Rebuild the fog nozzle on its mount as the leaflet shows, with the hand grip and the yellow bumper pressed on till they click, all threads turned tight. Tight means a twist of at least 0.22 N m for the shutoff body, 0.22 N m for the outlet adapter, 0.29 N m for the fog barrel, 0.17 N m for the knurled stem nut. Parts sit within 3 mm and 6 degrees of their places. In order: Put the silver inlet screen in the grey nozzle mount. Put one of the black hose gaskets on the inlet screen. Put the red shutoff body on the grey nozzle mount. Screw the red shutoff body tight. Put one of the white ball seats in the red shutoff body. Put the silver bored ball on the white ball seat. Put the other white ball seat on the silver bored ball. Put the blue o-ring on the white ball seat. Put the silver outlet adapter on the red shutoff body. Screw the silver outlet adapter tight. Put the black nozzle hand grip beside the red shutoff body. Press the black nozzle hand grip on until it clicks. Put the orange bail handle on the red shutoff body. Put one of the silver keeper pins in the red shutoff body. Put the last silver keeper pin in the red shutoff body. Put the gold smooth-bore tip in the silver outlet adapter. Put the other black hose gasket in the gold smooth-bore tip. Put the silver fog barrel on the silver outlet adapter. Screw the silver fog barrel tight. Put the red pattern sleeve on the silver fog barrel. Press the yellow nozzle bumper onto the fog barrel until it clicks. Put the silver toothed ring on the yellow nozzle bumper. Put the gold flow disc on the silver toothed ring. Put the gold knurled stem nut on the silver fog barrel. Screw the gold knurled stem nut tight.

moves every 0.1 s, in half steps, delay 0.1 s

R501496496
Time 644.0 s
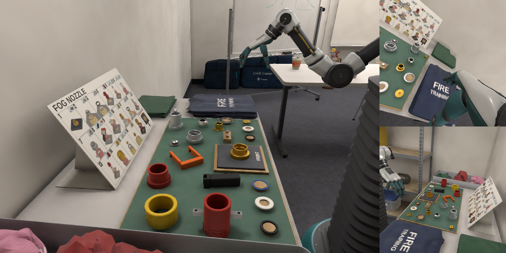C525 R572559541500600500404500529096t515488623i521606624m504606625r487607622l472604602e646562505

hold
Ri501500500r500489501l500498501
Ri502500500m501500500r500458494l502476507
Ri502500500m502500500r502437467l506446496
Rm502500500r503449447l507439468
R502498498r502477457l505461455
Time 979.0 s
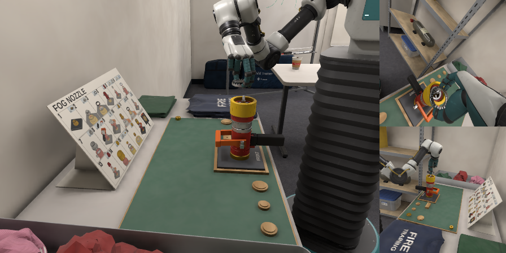C525 R539551445500600500524500403053t515512624i524580625m506580625r490542556l478542551e579545515

R502526470500522500500
R502522492t502515498r500501500
R502508500500504502500
hold
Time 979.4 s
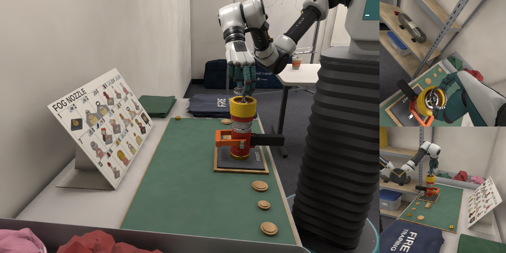C525 R539556441500600500514500401053t516512624i524580625m506580625r490542556l478542551e583547511

hold
hold
hold
R504496501
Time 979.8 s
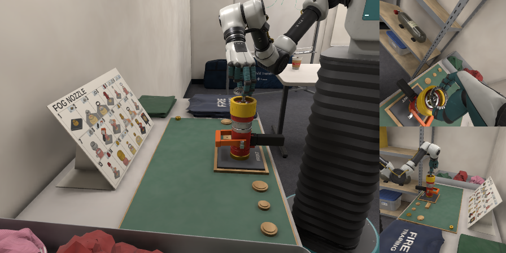C525 R539556441499600500514500401053t516512624i524580625m506580625r490542556l478542551e583547511

hold
R504496501
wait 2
R506506499
R506516499498500502500
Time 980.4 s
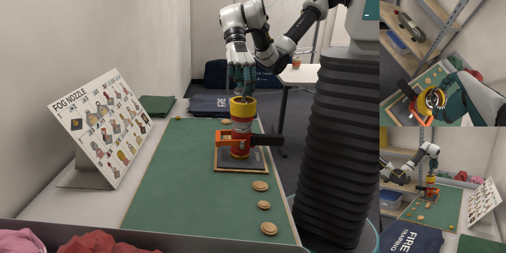C525 R540556441499600500514500401053t516512624i524580625m506580625r490542556l478542551e583548511

R506522499
R504518501
R504510501
hold
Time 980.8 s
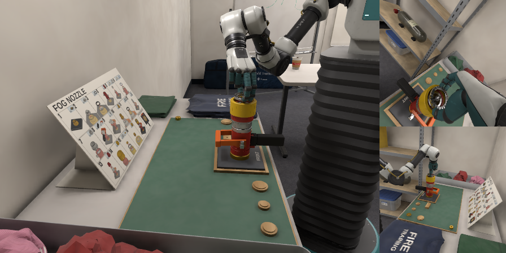C525 R540561441499600499514499401053t516512624i524580625m506580625r490542556l478542551e585549513

hold
Rt500515498
hold
R502494500
R502492500
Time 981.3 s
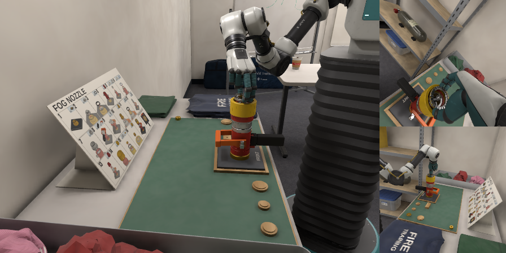C525 R540561441499600499514499401053t516512624i524580625m506580625r490542556l478542551e585549513

hold
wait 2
Rt500508500i499496500m500496499
Rt500501500i500499500m500499500
Rt500498500i500502500m500502500
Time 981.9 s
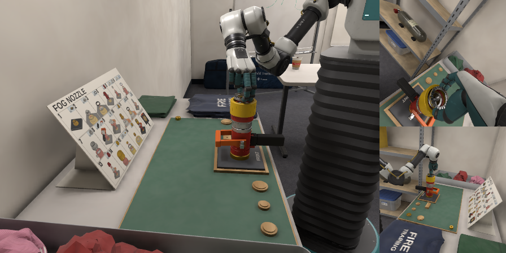C525 R540560441499600499514499401054t515511624i524580626m506580625r490542556l478542551e585549513

Rt500496500i500504500m500505500
Rt500492500i500510500m500510500r500499502l500499501
Rt500493500i500508500r500499504l500500503
Rt500496500m500505500l500499503
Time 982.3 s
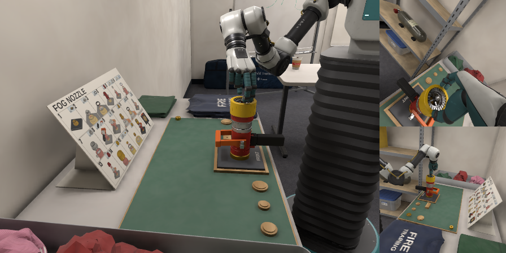C525 R540560441499600499514499401067t515505624i524587626m506587625r490542557l478541552e585549513

Rm500501500r500499506l501498506
Rt500501500
Rr500499505l500500503
Rr500500502l500500502
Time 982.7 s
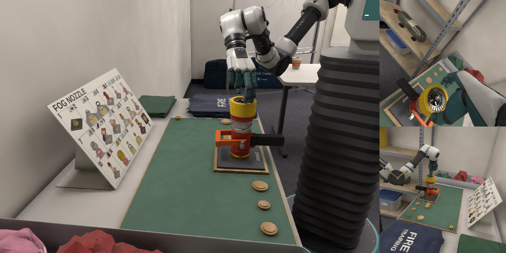C525 R540560441499600499514499401072t515503624i524590626m506590625r490541564l479539558e585549513

Rr500500502
hold
R503484503500498500500
R503464503500492500500
R507448514498482500500t500505500i500490500m500490500
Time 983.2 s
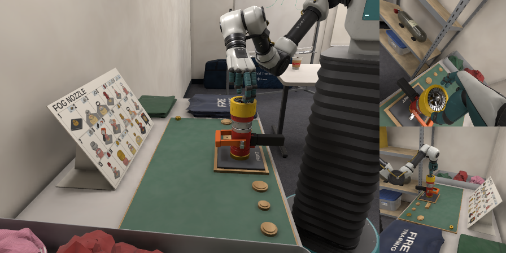C525 R540559441499600499515499401071t515504624i524590626m506590625r490540566l478539559e583548513

R513446534498472500500
R520464561500466500500t500505500i500496500m500495500
R525494583500464498500t500505500i500497500m500497500
R531526595500466498500t500505500
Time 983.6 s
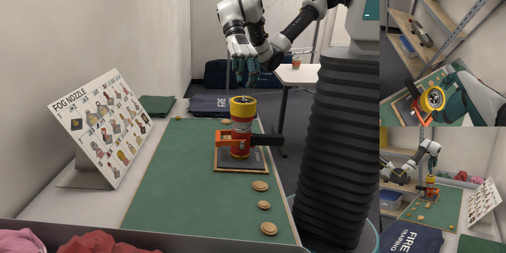C525 R542551449499600498535499406058t516509624i524582626m506582625r490540566l478539559e576544525

R531544595498470498500t500501500i500500499m500499500
R531556593498472498500t500505500i500497500m500497500r500500499
R530560588500474498500t499500500i500499500m500499500r500499500
R531564586500476498500t500506500i500496500m500497499r500500499
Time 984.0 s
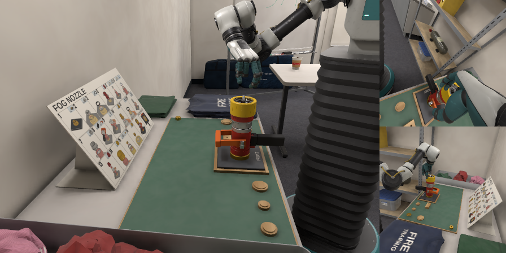C525 R548560469500600498554498416051t515513624i524579625m506579625r490540566l478539559e574538553

R527566584500478498500t499500500i500501500m500501500r500500501
R526570581500478498500
R526570579500478500500t500498500
R526572579500478500500
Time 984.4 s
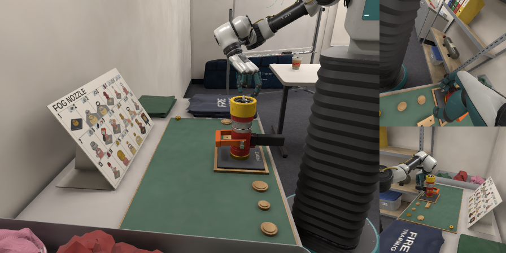C525 R553575486501600498567498425050t515515624i524579625m506579625r490540566l478539559e575526573

R525574577500478498500
R525576577500476498500
R523576574500474500500
R522574570500472500500
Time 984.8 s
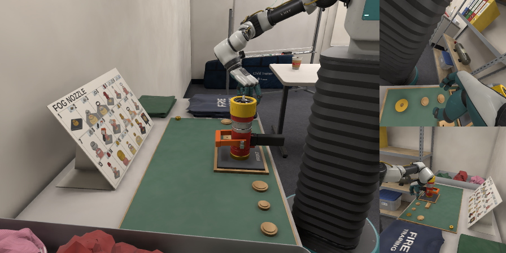C525 R558590502502600498578497437051t515514624i524580625m506579625r490540567l478539559e577520580

R522570562500472498500
R518560551500472498500
R513548535500470500500
R508530520500474500500
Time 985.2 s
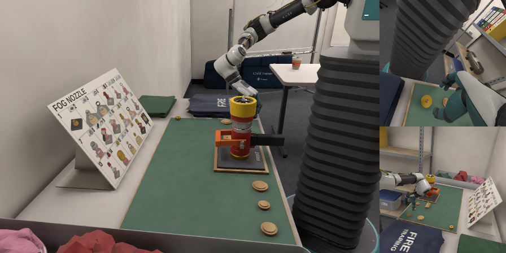C525 R562605514503600498589496454051t515514624i524580625m506579625r490540567l478539559e583529580

R505512507
R502500500502496500500
R500498498
hold
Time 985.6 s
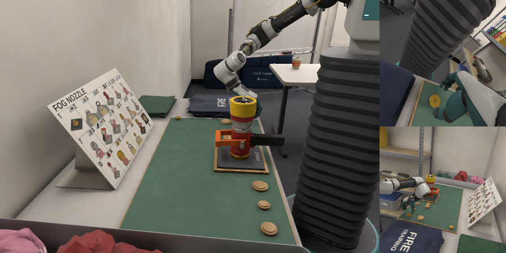C525 R563608516504600498593496463051t515514624i524580625m506579625r490540567l478539559e585533579

hold
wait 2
R498498498
hold
hold
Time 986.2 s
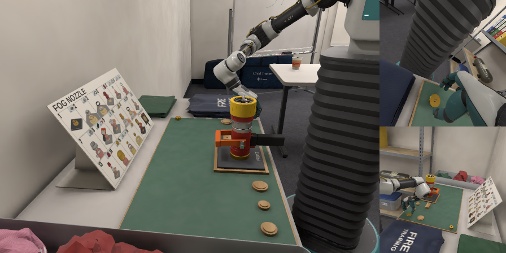C525 R562608516504600498593496462051t515514624i524580625m506579625r490540567l478539559e585533579

R502496498
hold
R502500498
R500514500
R498528500
R498532500
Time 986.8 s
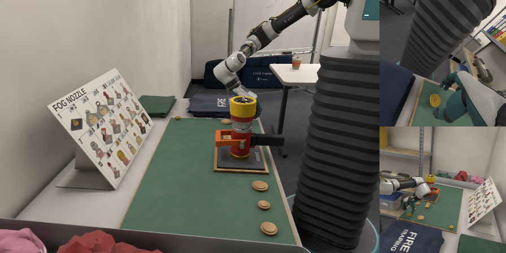C525 R562610516504600499593496462051t515514624i524580625m506579625r490540567l478539559e586536577

R498526498
R500514498
hold
hold
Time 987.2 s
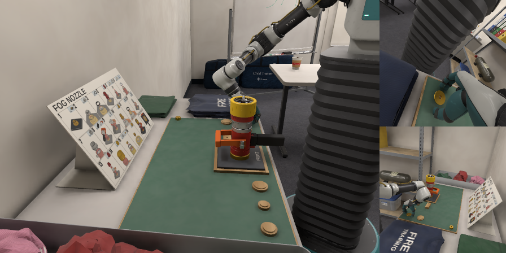C525 R562615516504600498593496462051t515514624i524580625m506579625r490540567l478539559e588540575

Rt500505500i500495500m500495500
hold
Rt500505500i500495500m500495500
Rt500504500i500495500m500495500
Rt500504500i500495500m500495500
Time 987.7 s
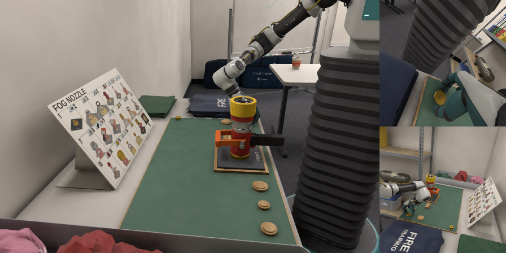C525 R562615516504600499593496462041t515519624i524574625m506574625r490540567l478539559e588540575

Rt500504500i500495500m500495500
Rt500504500i500495500m500495500
Rt500504500i500494500m500495500
Rt500501500i500499500m500499500
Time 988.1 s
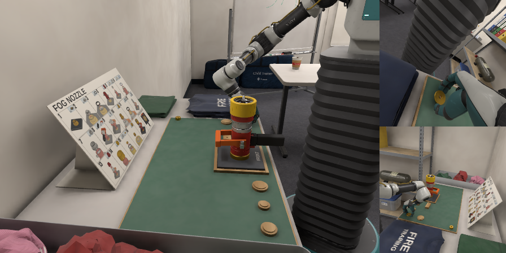C525 R562615516504600499593496462032t515522625i524569626m506568626r490540567l478539559e588540575

Rt500505499i499498499m500498499r500500499
Rt501511498i499497499m500497498r500500497l501500498
Rt501513497i499495499m500495498
Rr500500497l501501497
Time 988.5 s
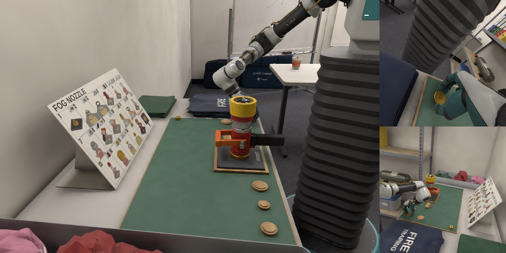C525 R562615516504600499593496462030t515523625i524568625m506568625r490540565l479539558e588540575

Rt500512497i499493498m500494498r500500497
Rr500500497l501500498
Rr500500497l500500498
hold
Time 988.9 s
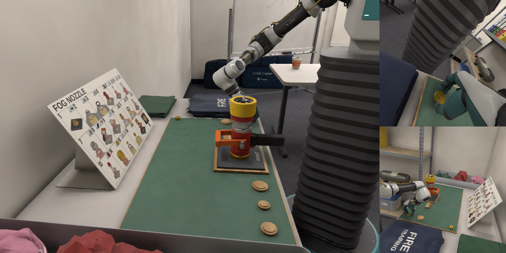C525 R562615516504600499593496462029t515524624i524568625m506568625r490540561l479540555e588540575

R502496500r500500497l500500498
R500480498500504500500
R499462494500510500500r500501497l500501498
R495442476500520500500
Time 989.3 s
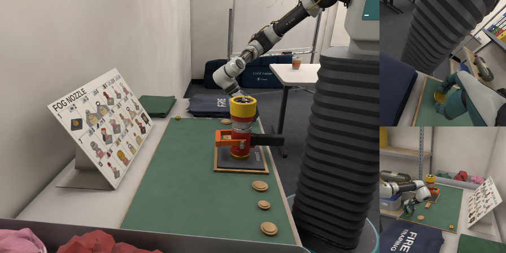C525 R561611516503600498591496459023t515528623i523562624m506568626r490540558l479540553e586536577

R490428459500530500500t500503500i500501501l500501498
R486418442500534500500t500499500i501503501m500495498r500502500l500501500
R482416431500532500500t500499501i501501501m500499501l500500501
R479418424500526500500t500502500i500499500m500499501
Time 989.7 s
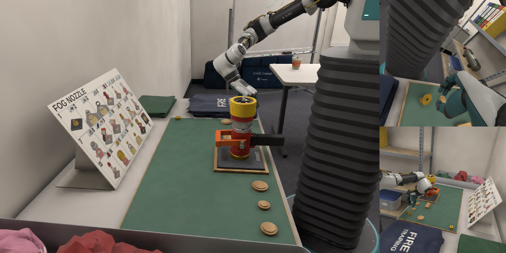C525 R559596505503600498580496441019t515529623i524564625m506563624r490542557l478542552e579524580

R478418420500524500500t500501501i500497500m500498501r500498509l501498508
R479418418500524500500t499502501i500497501m500496501l501498507
R478422420500524500500t499502501i500497501m500496501
R485448446t500503500i500496500m500495500
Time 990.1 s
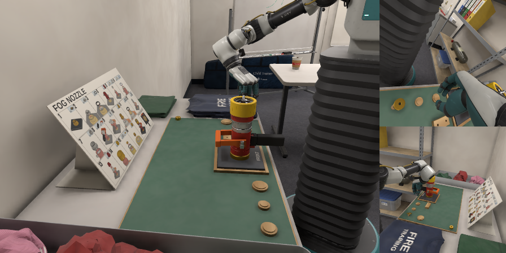C525 R554580489503600498569497428013t515532624i524561626m506560626r490540566l479539559e576527572

R495478476500506500500t500504500i500494500m500495500
Rt500504500i500494500m500495500
Rt500504500i500495500m500495500
R502496500t500504500i500495500m500495500
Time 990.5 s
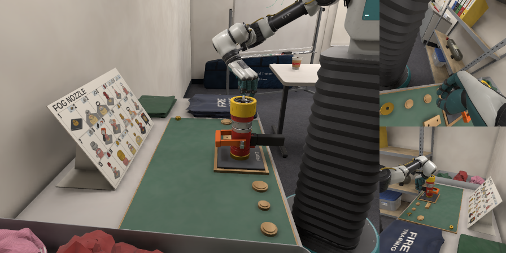C525 R553577486503600498567496426002t515536624i524554626m506553626r490540566l479539559e575529570

R502496498t500503500
Rt500496502i501507502m500495496
Rt499478503i502526503m499489483
Rt500466502i498542501m499488464
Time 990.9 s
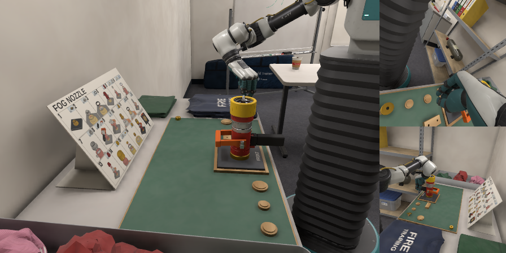C525 R553577486503600498567496426006t515532626i525561628m505545619r490540566l479539559e575529570

Rt501463499i494542497m500496459
Rt501471496i494528495m501504469
Rt500481496i494514496
Ri495505498
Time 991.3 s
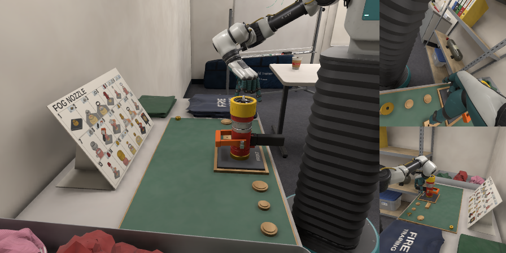C525 R553577486503600498567496426065t515493624i519602625m506542576r490540566l479539559e575529570

Rm500501498
hold
R505500503500496500500t500507501i499495501
R516506520502484500500t500504501i500495501
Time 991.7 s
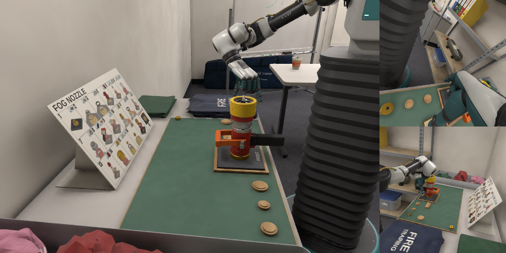C525 R553577487503600498568496427069t515490624i515604624m506543574r490540566l479539559e575529570

R528514541502470500500t500507501i500495501
R536528553502462502500t500506500i500493500
R538540559500462502500t500505500
R542554562500462500500t500504500i500495500
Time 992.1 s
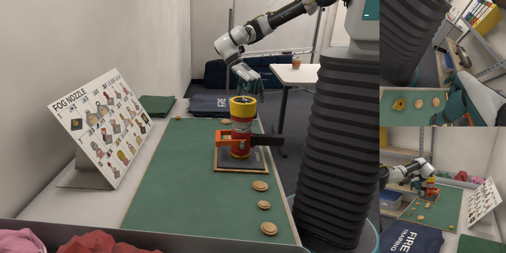C525 R559583497502600499583498445055t515499624i515594625m506543574r490540566l479539559e576525575

R542560560502462500500t500505500i500494500
R541566558502460500500i500494500
R537566555502460502500t500504500i500494500
R533562548502462502500t500504500i500494500
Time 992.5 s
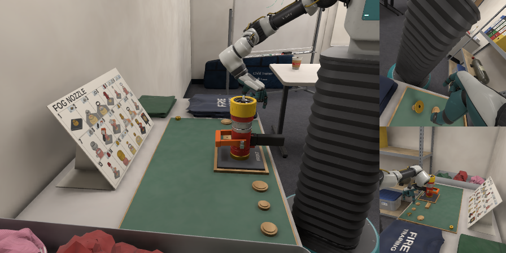C525 R567597509501600500595499470047t515503624i515588625m506543574r490540566l479539559e582530578

R529556539502462502500t500504500i500494500
R521550527500460502500t500504500i500494500
R513536517502464502500t500504500i500495500
R507520506502478500500t500504500i500495500
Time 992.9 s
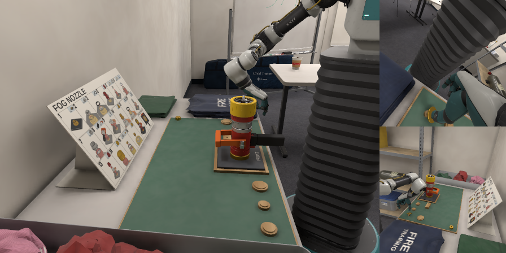C525 R572607516500600500600500496039t515508624i515580625m506543574r490540566l479539559e591542575

Rt500504500i500495500
Rt500504500i500495500
Rt500504500i500495500
Rt500504500i500495500
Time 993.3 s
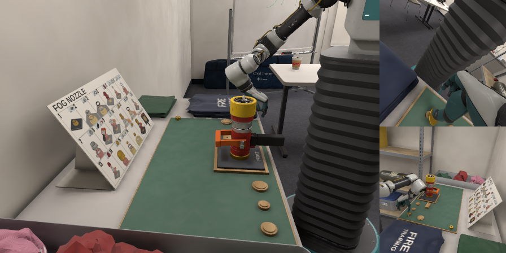C525 R572608516500600500600500500031t515513624i515575625m506543574r490540566l479539559e593544574

Rt500504500i500496500
Rt500505500i500496500
Rt500505500i500496500
Rt500505500i500496500
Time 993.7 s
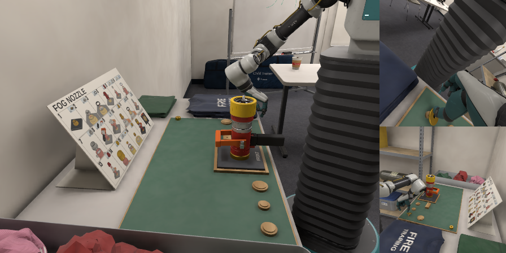C525 R572608516500600500600500499024t515518624i515570625m506543574r490540566l479539559e593544574

R500500500t500505500i500495500
R500508500t500505500i500495500
R500516498t500505500i500495500
R502518498t500505500i500495500
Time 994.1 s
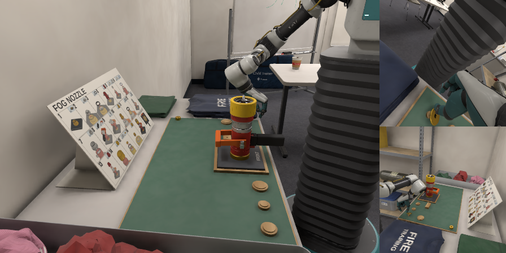C525 R572610516500600500600500499015t515524625i516565625m506543574r490540566l479539559e594546573

R502520498t500505500i500495500
R500520498t500505500i500495500
R497516495t499505500i500495500
R487508493t499505500i500495500
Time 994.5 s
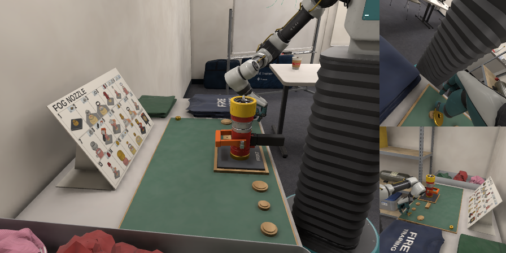C525 R571615516500600500600500499006t515530625i516559626m506543574r490540566l479539559e596549570

R479500491t500505500i501494500
R472498488t500504500i501494500
R470498487t500503500
R472498488t499501501i500497499
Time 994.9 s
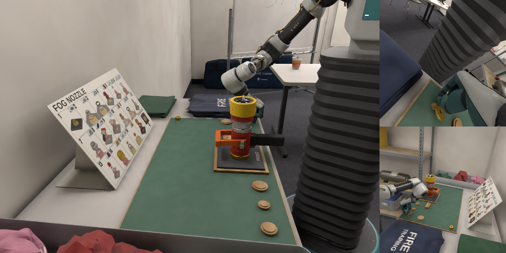C525 R567615514500600500600500499000t516540623i517553626m506543574r490540566l479539559e595551566

R477496491t499501501
R487488495t500501501
R498480498t500499500
R506474501t501503498i501494498m500500498r500500498l500500499
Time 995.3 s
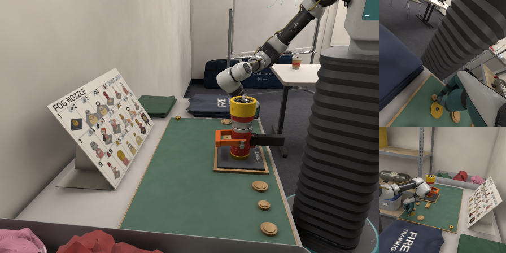C525 R563613513500600500600500499000t515540624i516553626m506543574r490540566l479539559e593551564

R506474501m500500497r500500497l500500498
R504474499t501505499i501493498l500500497
R504478499t501504500i501495499m501500497r500500497
Rr500501498l500501498
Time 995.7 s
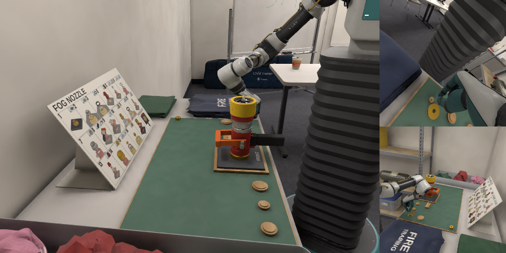C525 R564608513500600500600500500000t515540624i517551626m506543571r491540563l479539557e591548567

Rt500504499m500500498
Rt500505498r499501499
hold
Rt500504499i500497499
Rt500496501i499508502
Rt500480503i498528503m500500502r500500501
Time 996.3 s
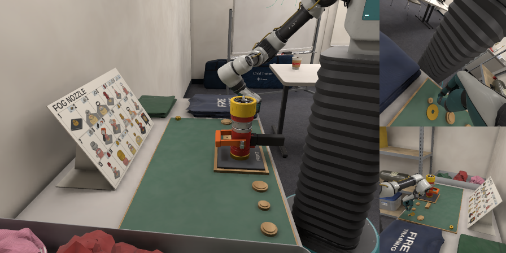C525 R564608513500600500600500499000t515539625i517552626m506543569r490541561l478540556e591547567

Rt498462501i497541501m500500504r500500502l501499501
Rt501460500i500540498m500500505r500499503l501499503
Rt501469497i500533495m500500502r500499503l501499503
Rt501481496m500500502r500500502l500500502
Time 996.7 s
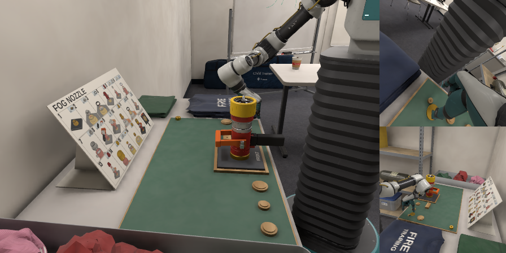C525 R564608513500600500600500499057t515497626i515596627m506543573r490540564l479539558e591547567

Rr500500502l500500502
Ri500504499l500500501
hold
hold
